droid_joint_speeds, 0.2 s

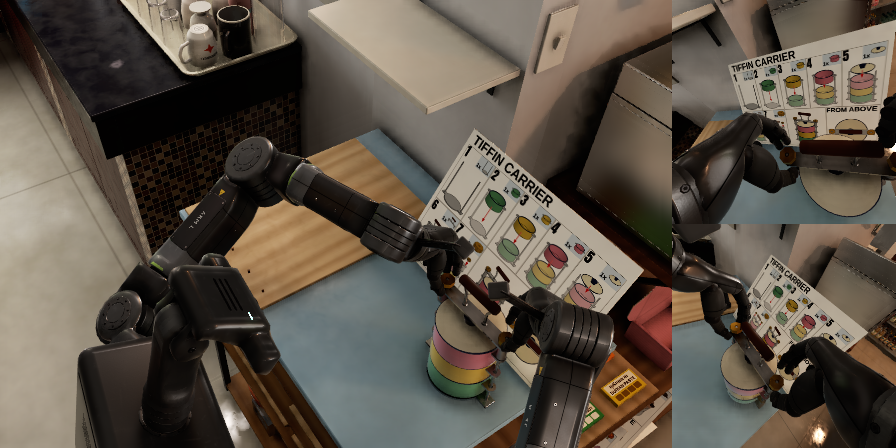R joints 115 26 -60 69 -85 86 -166, 617 -71 220, -19 23 -96, 78 63 0, 35, tips 15 22 124, 23 72 125, 6 71 125, -10 40 66, -22 39 59. L joints 132 25 -86 95 74 -100 108, 592 78 199, 17 -22 -96, -80 -60 -1, 35, tips 15 -22 124, 24 -72 125, 6 -72 125, -10 -40 66, -21 -39 60. Torso joints 117. Base. Camera 111 -484 1088, 30 62 -73, 90 -43 1

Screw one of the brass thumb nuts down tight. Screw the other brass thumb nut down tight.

[-0.12, 0.05, -0.03, 0.17, -0.04, -0.10, 0.06, 0.64, 0.000, 0.000, 0.000, 0.000, 0.000, 0.000, 0.000, 0.000, 0.000, 0.000, 0.000, 0.000, 0.000, 0.000, 0.000, 0.00, -0.01, 0.00, 0.01, -0.01, -0.06, 0.13, 0.63, 0.000, 0.000, 0.000, 0.000, 0.000, 0.000, 0.000, 0.000, 0.000, 0.000, 0.000, 0.000, 0.000, 0.000, 0.000, 0.000, 0.000, 0.000, 0.00]
